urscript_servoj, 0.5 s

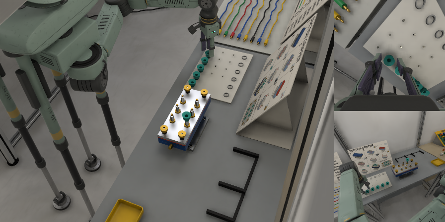R joints -112 100 82 99 79 97 140, 465 449 891, 0 0 -100, 79 -62 0, 39. Torso joints 605. Base. Camera 1073 -720 2029, -39 53 -75, 85 52 -8
servoj([-1.9609, 1.7374, 1.4243, 1.7262, 1.3785, 1.6873, 2.4480])
rq_move(172)
set_torso([0.605])
set_base([0.000, 0.000, 0.0000])

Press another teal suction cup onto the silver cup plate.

servoj([-1.9633, 1.7221, 1.4413, 1.7359, 1.3963, 1.6723, 2.4457])
